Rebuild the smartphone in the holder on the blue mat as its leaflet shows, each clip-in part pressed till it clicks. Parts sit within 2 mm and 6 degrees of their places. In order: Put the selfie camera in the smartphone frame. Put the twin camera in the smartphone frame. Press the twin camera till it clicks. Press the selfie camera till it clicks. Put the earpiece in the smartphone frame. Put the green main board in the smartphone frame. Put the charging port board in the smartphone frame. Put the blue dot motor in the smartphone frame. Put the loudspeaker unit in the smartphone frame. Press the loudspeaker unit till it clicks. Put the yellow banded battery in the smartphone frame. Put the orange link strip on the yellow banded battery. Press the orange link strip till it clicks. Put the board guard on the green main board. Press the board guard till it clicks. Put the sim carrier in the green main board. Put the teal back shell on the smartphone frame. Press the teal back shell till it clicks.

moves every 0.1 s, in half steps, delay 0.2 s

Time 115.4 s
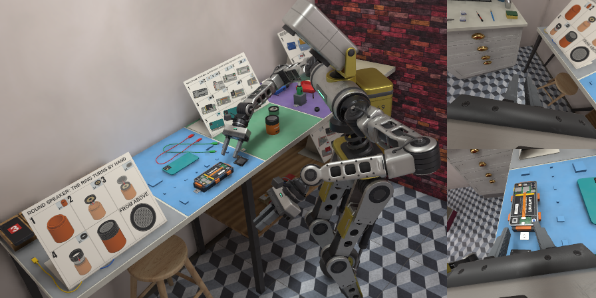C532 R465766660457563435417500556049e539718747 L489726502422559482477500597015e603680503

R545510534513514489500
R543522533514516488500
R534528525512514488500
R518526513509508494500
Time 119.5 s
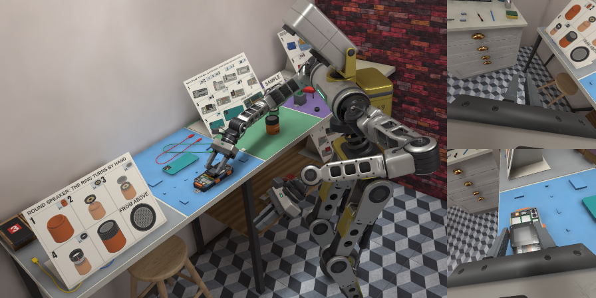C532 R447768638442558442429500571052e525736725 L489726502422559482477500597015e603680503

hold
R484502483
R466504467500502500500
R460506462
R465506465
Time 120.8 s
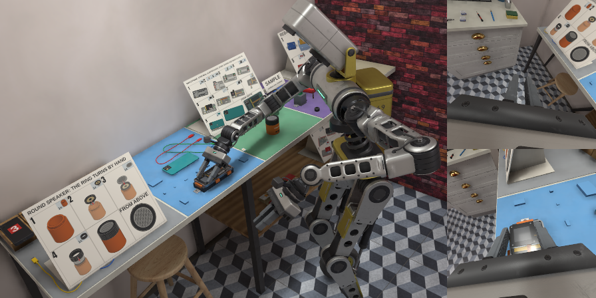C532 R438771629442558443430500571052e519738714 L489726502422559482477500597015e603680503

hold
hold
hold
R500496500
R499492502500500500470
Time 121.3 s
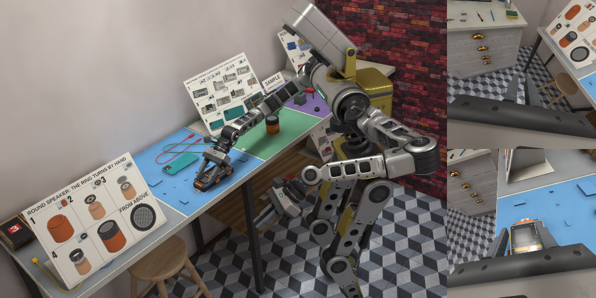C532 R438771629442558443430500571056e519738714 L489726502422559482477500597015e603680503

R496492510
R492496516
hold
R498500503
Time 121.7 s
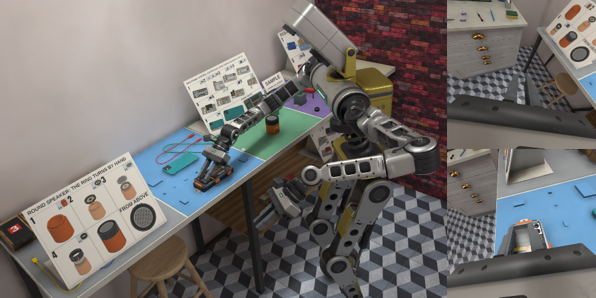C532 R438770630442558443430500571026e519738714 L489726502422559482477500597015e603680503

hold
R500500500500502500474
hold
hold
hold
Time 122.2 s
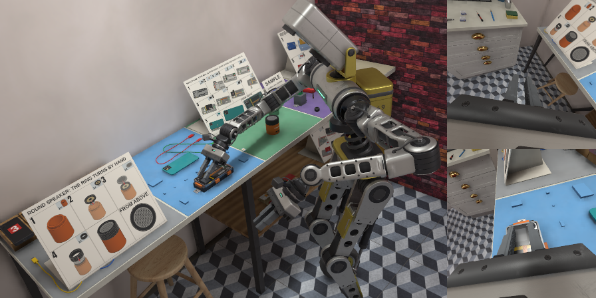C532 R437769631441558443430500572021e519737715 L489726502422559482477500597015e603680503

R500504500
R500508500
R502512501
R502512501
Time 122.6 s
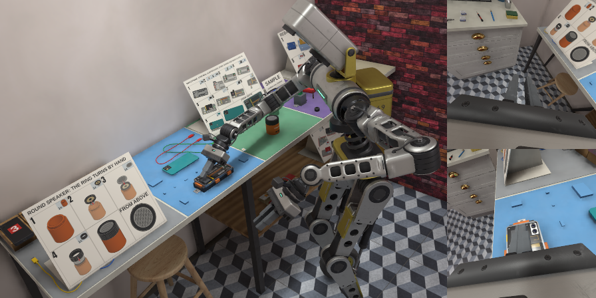C532 R437770631441558443430500572000e519737715 L489726502422559482477500597015e603680503

R503516502
R503522502
R504526505
R504532505
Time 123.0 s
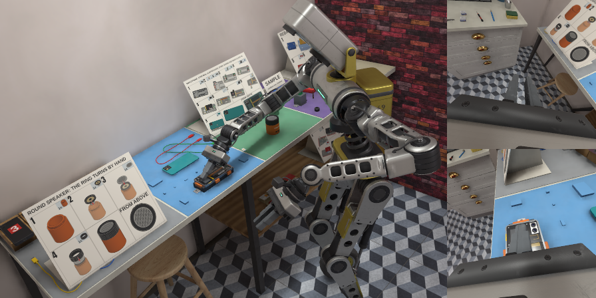C532 R437771631441556443430500572000e520738715 L489726502421559482477500597015e603680503

R506536506
R506540506
R507542507
hold
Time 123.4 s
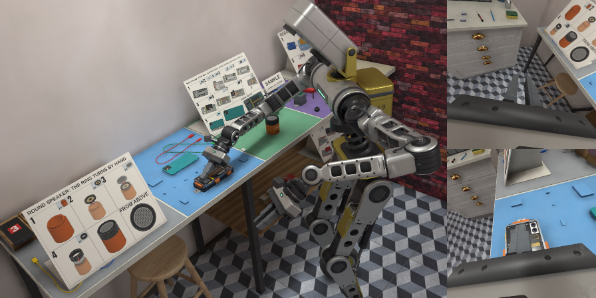C532 R437771631440554442430499572000e521739715 L490726502421559482477500597015e603680503

hold
hold
R506518506 L495504516500502500534
R505492508 L491508537500506500500
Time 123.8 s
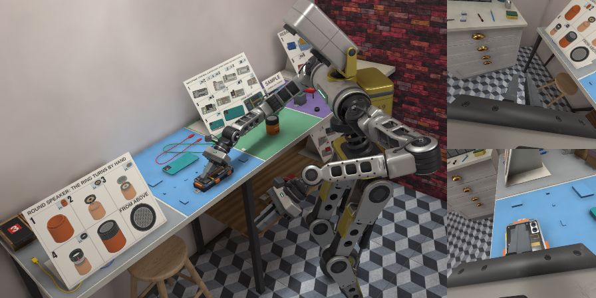C532 R437771631439553441430499572000e521739715 L490726502421559482477500597015e603680503

R499472506504500493500e484478511 L489512561499514497500
R492452509501500498540e483472516 L489514580501520498500
R483452532501500498540e488468523 L488518596501524498500
R469456558501500498540 L486522607501526498500
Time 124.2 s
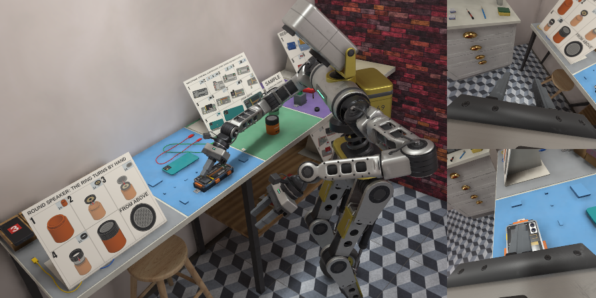C532 R437766633441557443430500572018e519735718 L488728515420560489486500599049e600682502

R458474577500500500540 L487524609500528500500
R452492586500500500540 L489524610500528500500
R452504590500500500530 L492522610498528499500
R451510592 L492522610500526500500
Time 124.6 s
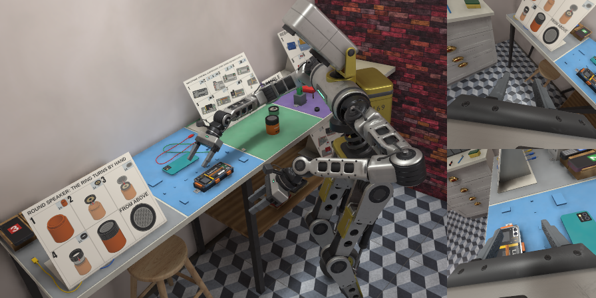C532 R431760646441558443431500572095e518729723 L485733535420560504504500600049e593686501

R449510591 L492522610501526498500
R451508587 L493522608501524498500
R459504575 L494522609500524500500
R468500560500502500500 L494524609500524500500e425550520
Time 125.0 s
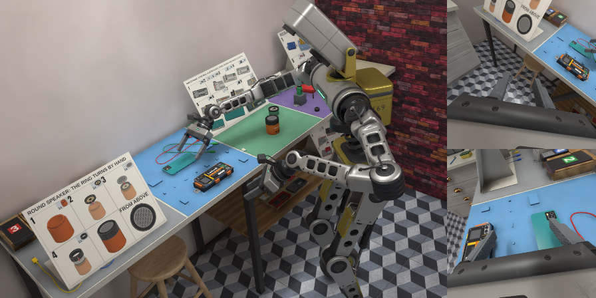C532 R418761669441558443431500572110e517725727 L483738563424561521526500597049e576699501

R479498539 L497522608500524500500
R488500523 L498520607500524500500
R494500510 L498522607502522501500
L499520609502522501500e428548550
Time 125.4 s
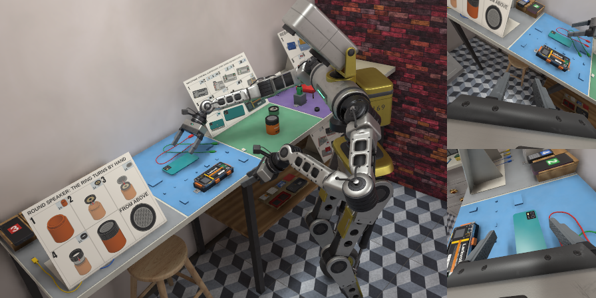C532 R413761678441558443431501572110e516724726 L483743584428561533541500591049e564708505

L499518609502522501500e429542555
L500518608499520502500e431538559
L502518609499520502500
L502518609502520501500
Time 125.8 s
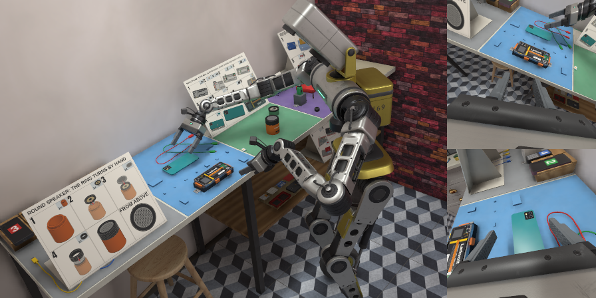C532 R413761679441558444431501572110e516724725 L482747608434560545556499583049e548718515

L503518607502520501500
L503518607502520501500e452524574
L503518607503518502500e456518576
L504516608503518502500
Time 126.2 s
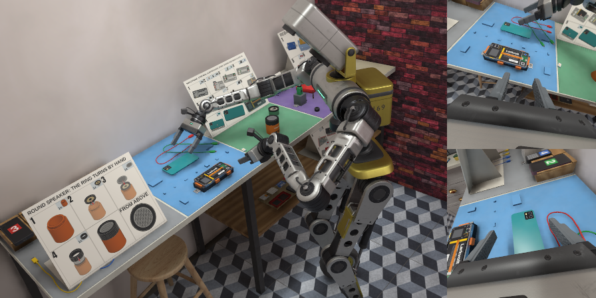C532 R413761679441558444431500573110e516724726 L483752635442559556569500572049e532728535

L505518606502518501500
L504520605502518501500
L502524604503518502500e476508581
L502530604503516502500e481504582
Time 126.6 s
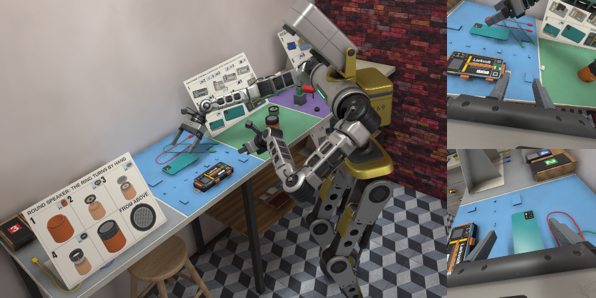C532 R413761679441558444431500573110e516724726 L483755656448558563577500564049e526731549

L500536600503516502500
L499542593503516502500
L498548572502512501500
L494548548502510501500
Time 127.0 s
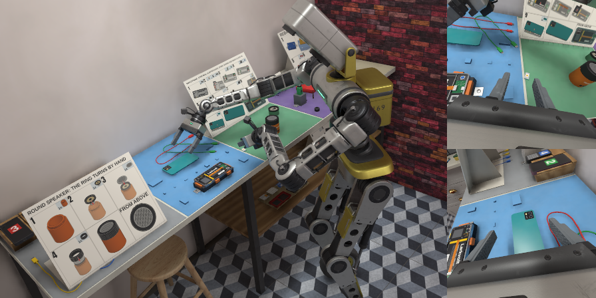C532 R413761679441558444431500573110e516724726 L484762679456556570585500553049e522732568

L493538526
L495524511503502499500
L498512503
L498504499500500500500
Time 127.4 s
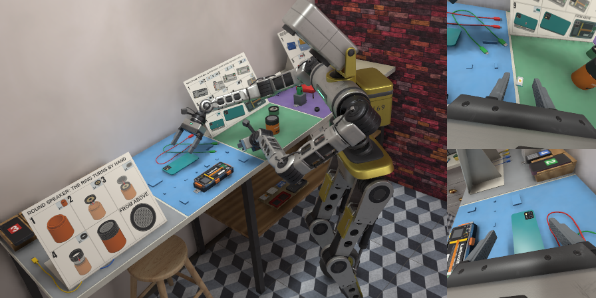C532 R413761679441558444431500573110e516724726 L483771689460555574588500548049e523734579

hold
L499500497
hold
hold
L498516508500502500478
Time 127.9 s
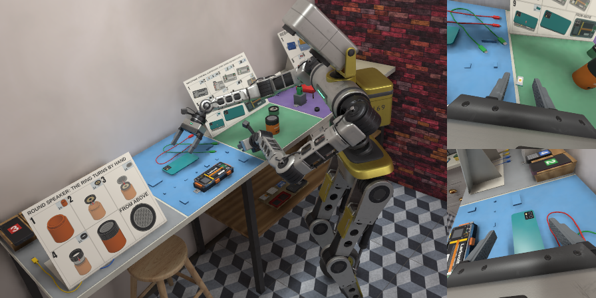C532 R413761679441558444431500573110e516724726 L483772689460555574588500548049e523734579

L494532513500504500500
L496532510
L500524504
L500516500
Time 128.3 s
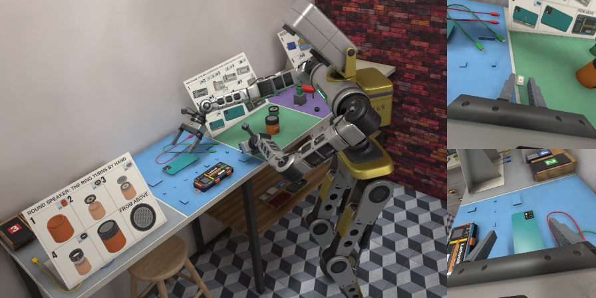C532 R413761679441558444431501573110e516724726 L482776691462555575589500546027e524734581

L500510500
L500506500
hold
hold
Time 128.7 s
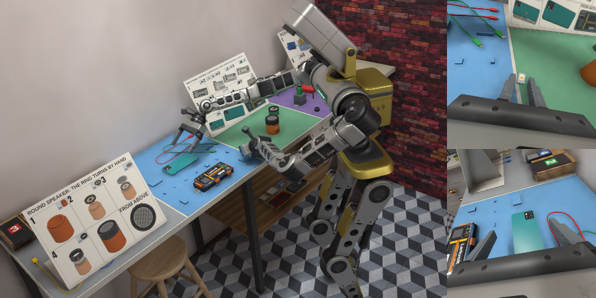C532 R413761679441558444431500573110e516724726 L482779691461554575589500546026e525736583

L500504500498500499486
hold
hold
L500504500500500500500
hold
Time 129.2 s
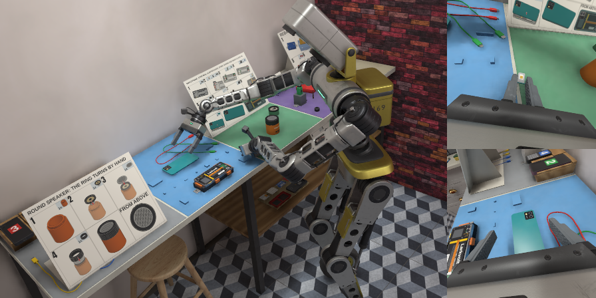C532 R413761679441558444431500573110e516724726 L482779691462554575589500546017e525735583

hold
L500496500
L501484498e490488496
L498468496500498500500
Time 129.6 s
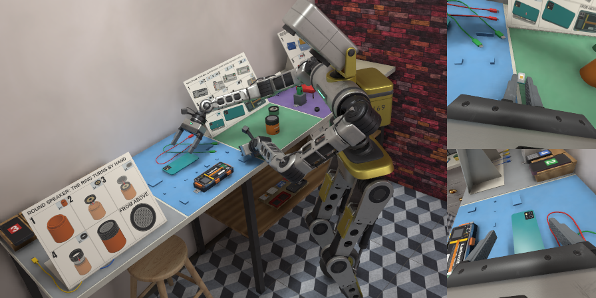C532 R413761679441558444431500573110e516724726 L482779691462554575589500546017e525736583

L492458486500496500500
L480450460500494500500
L470450435500492500500
L461458418502490501500
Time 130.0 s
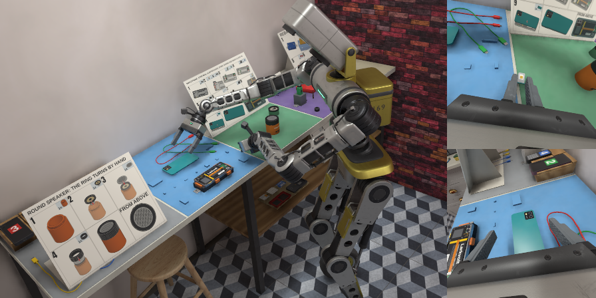C532 R413761679441558444431501573110e516724725 L481772689460554574588500548017e523733580

L457470408502490501500e492478420
L454482402502490501500e495474420
L453488401500490500500
L453492401500490500500
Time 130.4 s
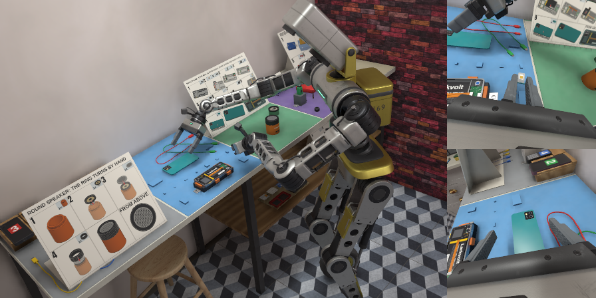C532 R413761679441558444431501573110e516724726 L471763667454553571584500555017e520728560

L454494402502490501500
L454502399502488501500
L454506399502488501500e515474441
L453512401502490501500
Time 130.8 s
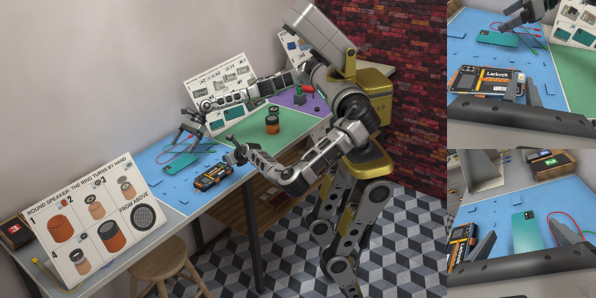C532 R413761679441558444431500572110e516724726 L461762645448553567579500562017e523724545

L457520406500490500500
L466532425500490500500
L476540448500492500500
L486536473
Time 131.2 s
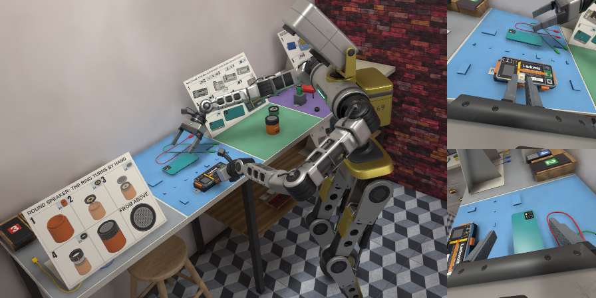C532 R413761679441558444431500573110e516724726 L452765626443552563574500567017e526719537

L495526490
L501514498
hold
hold
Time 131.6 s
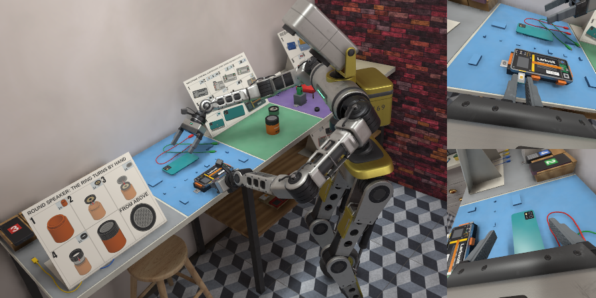C532 R413761679441558444431500573110e516724726 L450772621441552562573500569017e527721536

hold
hold
L499498502
L498498503
L496500502
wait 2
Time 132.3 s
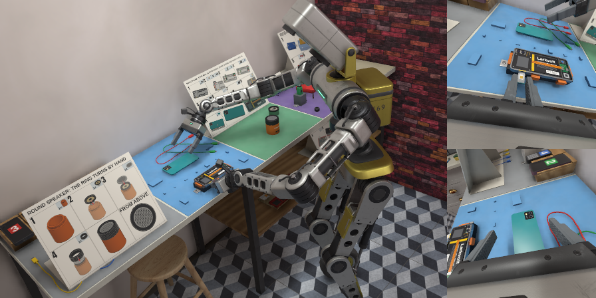C532 R413761679441558444431500573110e516724725 L450772621441552562572500569017e527721536

hold
L502500501
hold
hold
L500500500
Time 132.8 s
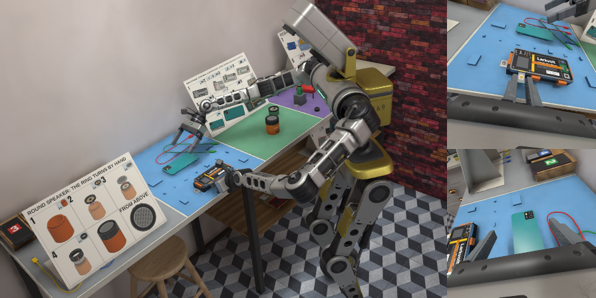C532 R413761679441558444431500573110e516724725 L450772622441552562573500569017e527721536

hold
L499498502
hold
hold
L501502498
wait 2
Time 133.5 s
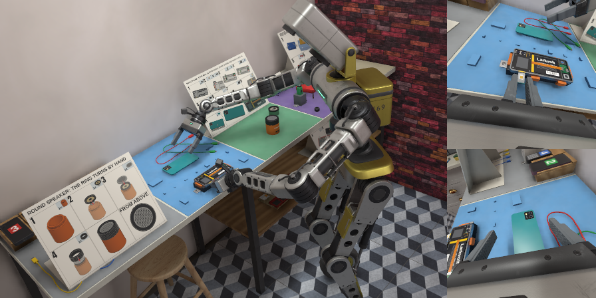C532 R413761679441558444431500573110e516724725 L449772622441552562572500569017e527721536

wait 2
L497500501
L496500502
L497500505
L498500503
L496500502
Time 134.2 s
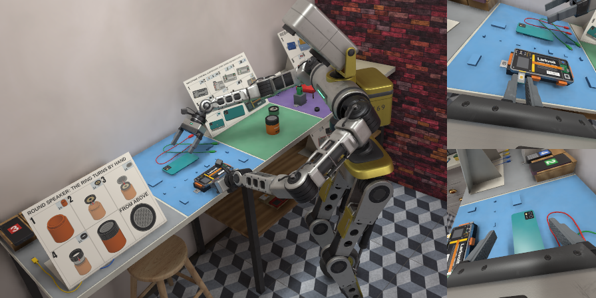C532 R413761679441558444431500573110e516724725 L449772622441552562572500569017e527721537

L495500504
L494500506
L494500506
L493500507
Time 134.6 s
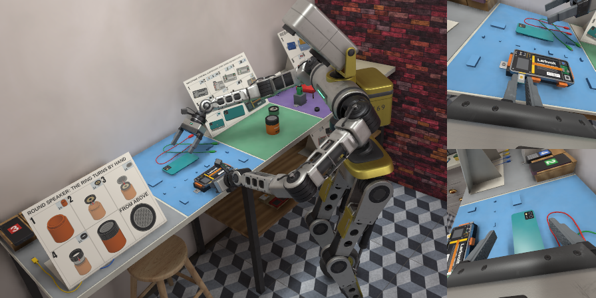C532 R413761679441558444431500573110e516724725 L448772623441552562573500569017e526721538

L492500509
L492498509
L491500506
L494500506
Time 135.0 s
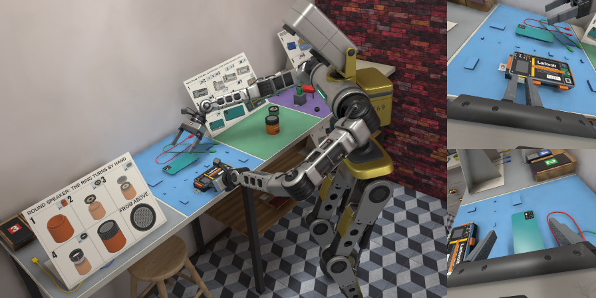C532 R413761679441558444431500573110e516724725 L447772624441552562573500569017e525720540

hold
hold
hold
L500500500500500500510
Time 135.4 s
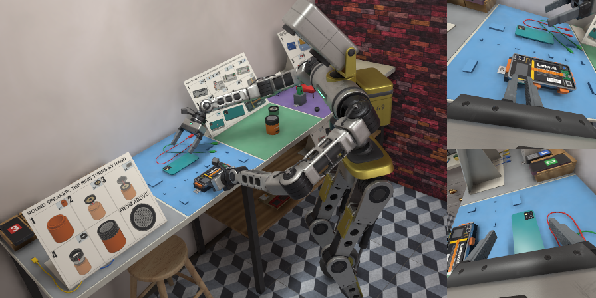C532 R413761679441558444431500573110e516724725 L446772626441552562572500569017e524720541

L500500500499500502506
hold
hold
L503500495501500498500
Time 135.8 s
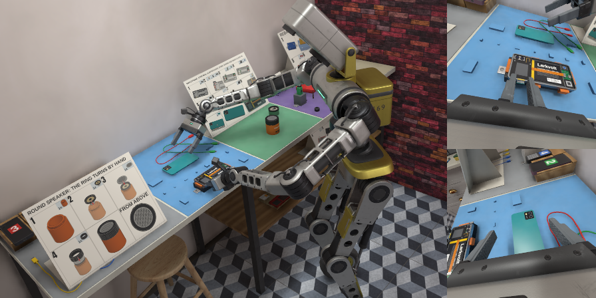C532 R413761679441558444431500573110e516724725 L446772626441552562573500569023e524720541

L508500491498500496500
L510498492495500497477e496482491
Le496486495
hold
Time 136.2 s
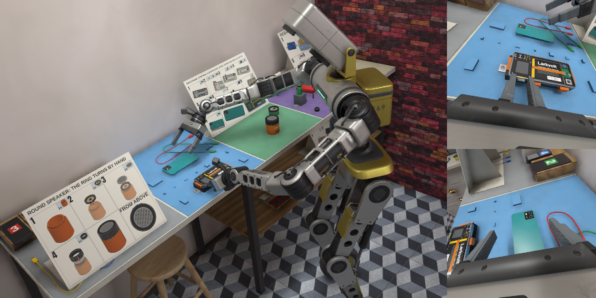C532 R413761679441558444431500573110e516724725 L447772624442554561573500569000e524719540

hold
L496500502
L490500508
L489500510
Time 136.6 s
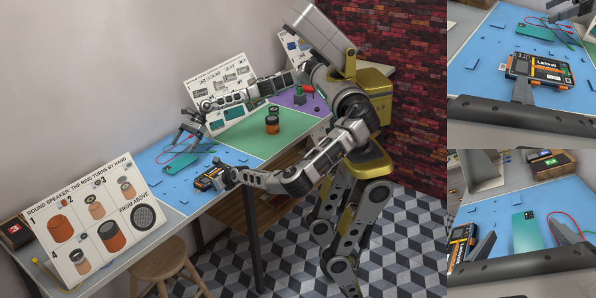C532 R413761679441558444431500573110e516724725 L447772624442554561572500569000e523718539

L492500509
L494498506
L495500504
L495500504
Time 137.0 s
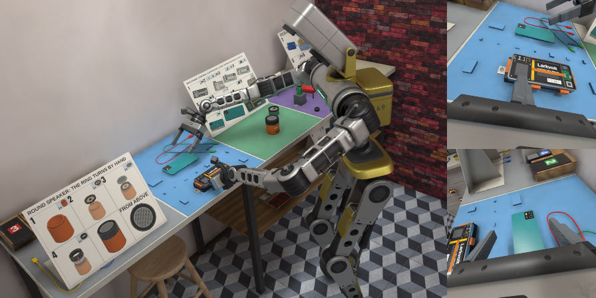C532 R413761679441558444431500573110e516724725 L445772626442554561572500569000e522717542

hold
hold
R497512498 L506498494
R494524494 L517494484500500500540
R494534491 L526486473501500498540
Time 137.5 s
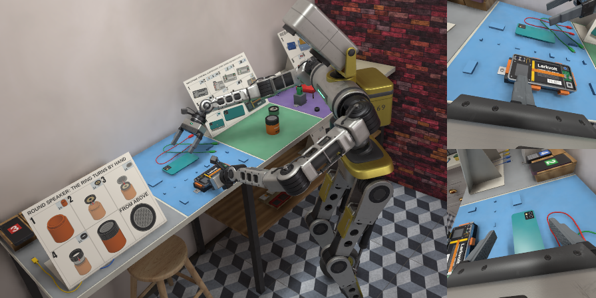C532 R413761679441558444431500573110e516724725 L445772626442555561572500569000e522717542

R492538490 L529474471500500500540
R494532494 L524474477500500500529
R495520497 L513482487
R498510499 L505490496
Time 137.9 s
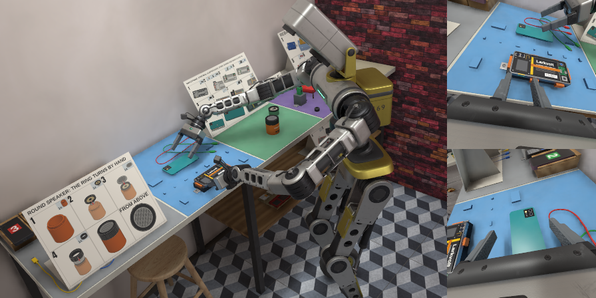C532 R411769677441558443431501572110e514727720 L450768621442555560572500569055e527717534

hold
L500500500
hold
R499500502500498500500
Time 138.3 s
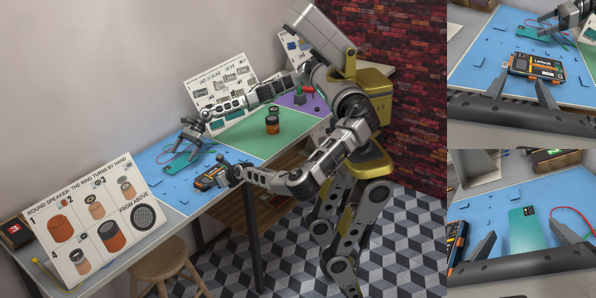C532 R411771677441558443431501573110e514727719 L452766620442555561572500569060e527716533

hold
hold
R491516495502500501478 L500484500
R483530490 L498466496500502500500
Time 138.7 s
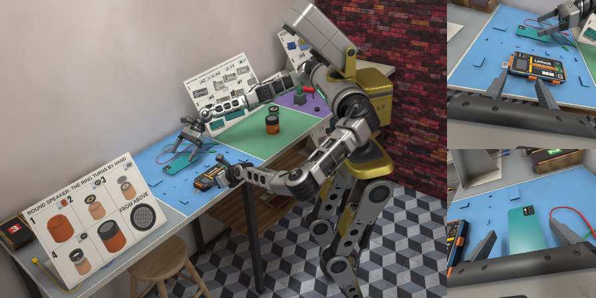C532 R411771677441558443430501572110e513727719 L451766619442555561572500569060e527716533

R487530490499498502500 L488450488500504500500
R495522497 L479442478498506499500
R500514500500500500500 L467452466498506499500
R500506500 L457470455498504499500e493458496
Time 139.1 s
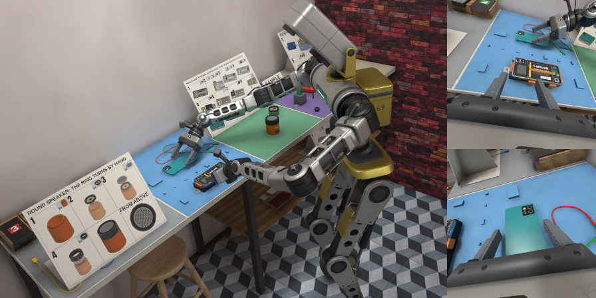C532 R408776675441557442430500571088e511728714 L450758618444555562574500567060e526710531

R500504500500500500487 L450478451498504499500e501500498
L444484442499506497500
L438486436499508497500
L445486445
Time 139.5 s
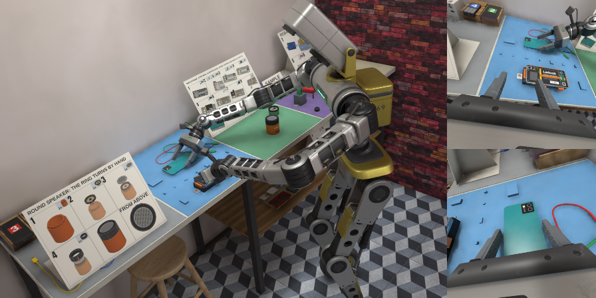C532 R409778675441557442430500571079e511729712 L440751608446556563576500565060e524701530

L458486458500504500500
L473488472499504502500
L484492483
L493496493
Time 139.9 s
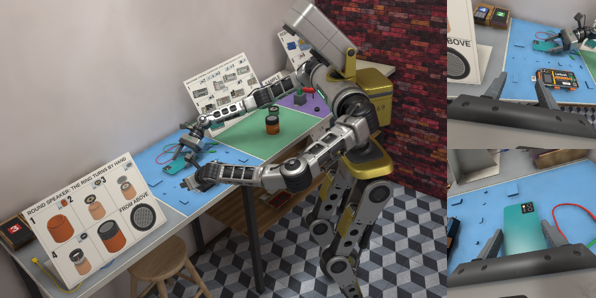C532 R409778675441557442430500571079e511729712 L428748596450557565579500561060e523707534

hold
hold
hold
R500494500
R500484500
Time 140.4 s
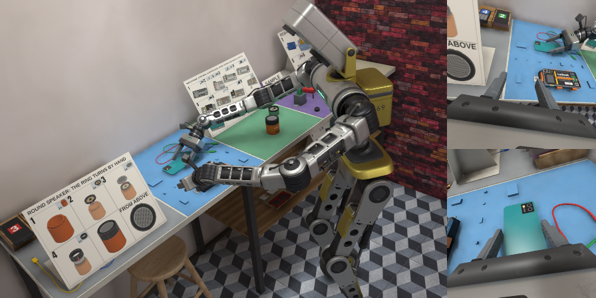C532 R409778675441557442430500571079e511729712 L428747595450557565579500561060e522707534

R501472498
R508462495
R525454482
R544454470
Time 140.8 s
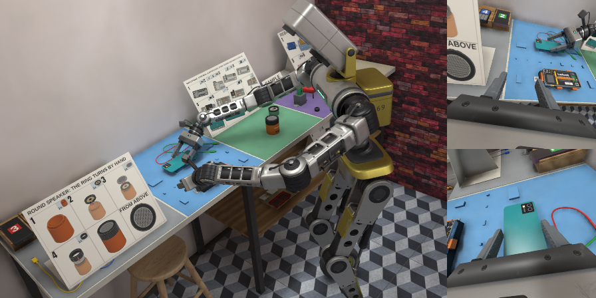C532 R409773675441557443430500571079e511728714 L427747595450557565579500561060e522707534

R561462458
R570474451
R574484447
R572492448
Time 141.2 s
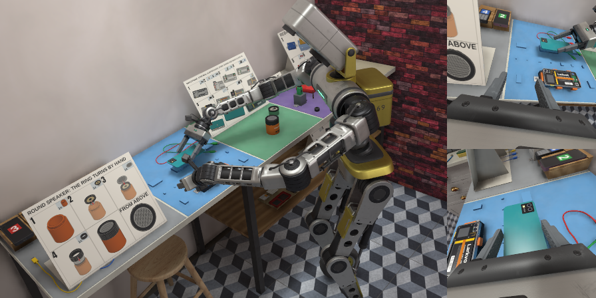C532 R421764666441557443430499572079e519725728 L428747595450557565579500561060e522707534

R559506457498498499500
R543516468
R526520481
R510518492
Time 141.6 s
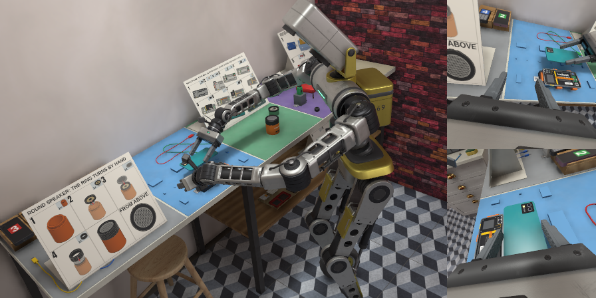C532 R433764658442557442430500571079e523725732 L428747595450557565579500561060e522707534

hold
R500504500
hold
hold
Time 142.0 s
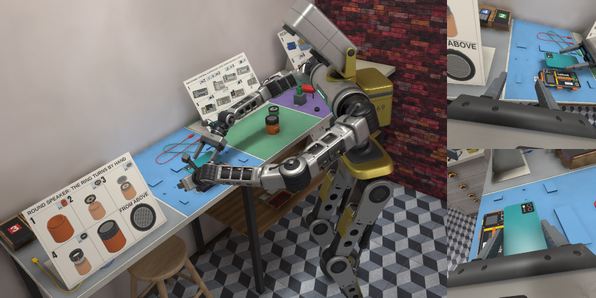C532 R436767656442557442429500571079e524727732 L428747595450557565579500561060e522707534

R514502481
R527506463
R532508456
R532506456
R533506454
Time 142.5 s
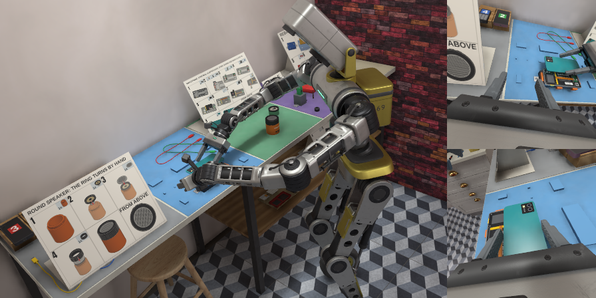C532 R440768650442557442429500571079e525730730 L428747595449557565579500561060e522707534

R528506458
R519508472
R510510487
R503508495
